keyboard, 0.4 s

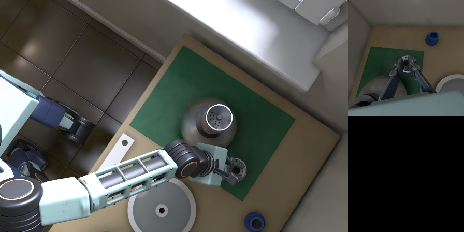R 182 1239 -45, 56 82 -12, -21 0 -98, 17. Base. Camera 1345, 1 100 8, 100 -1 0

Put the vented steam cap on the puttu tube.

> a3 r87 w6 q2 x9
